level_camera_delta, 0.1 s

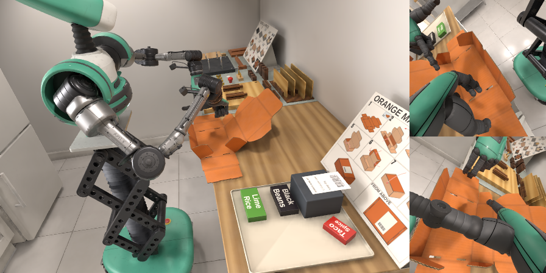R -21 536 920, -2 99 -11, 18 11 98, 76, tips 122 1 31, 26 143 97, 6 40 64, -10 38 58, -21 38 54. L -97 549 1147, -3 98 20, -15 -21 97, 53, tips 15 -13 124, 24 -80 125, 6 -81 126, -10 -41 66, -22 -39 59. Base. Camera 1549, -6 54 84, 99 12 0

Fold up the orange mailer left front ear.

R499500500500500500501t500501499i500501499m500500500r499501501l500500501 L475508546502500500499t500500500i500500500m500501500r500500500l500500500 B500500500
